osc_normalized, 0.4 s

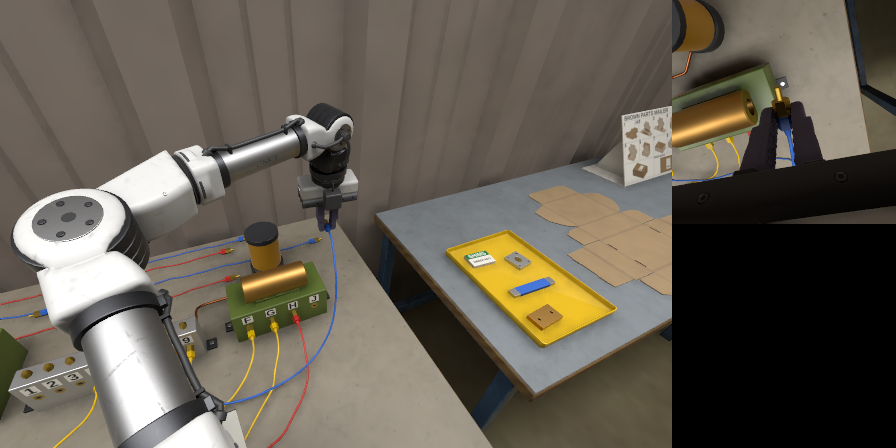R 749 -211 225, 12 -1 -99, -9 -100 0, 15. Base. Camera 251 -32 630, 74 -30 -61, -37 -93 0

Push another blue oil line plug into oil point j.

[-0.545, 0.183, -0.042, -0.004, -0.003, 0.062, 1.00, 0.000, 0.000, 0.000]
